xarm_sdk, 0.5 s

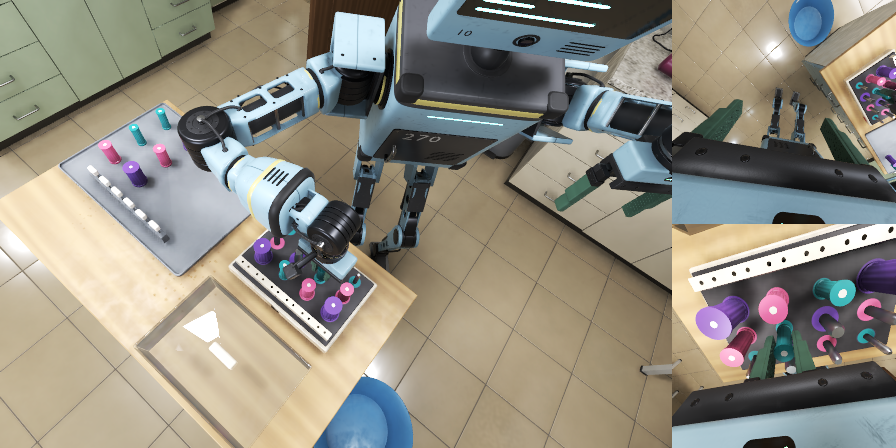R 437 -281 977, 1 0 -100, -61 -79 0, 23. L 412 128 1285, 0 0 -100, 0 -100 0, 110. Base. Camera 695 -343 1692, -46 11 -88, -1 99 13
right.set_servo_cartesian([436.7, -281.4, 977.2, -179.8, -0.3, -37.8])
right.set_gripper_position(179)
left.set_servo_cartesian([412.3, 128.5, 1284.8, -180.0, 0.1, 0.0])
left.set_gripper_position(850)
base.move(0.0, 0.0, 0.0)

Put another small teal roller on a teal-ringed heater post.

right.set_servo_cartesian([436.7, -281.4, 967.0, -179.7, -0.3, -37.8])
right.set_gripper_position(92)
left.set_servo_cartesian([412.1, 128.5, 1284.6, -180.0, 0.0, 0.0])
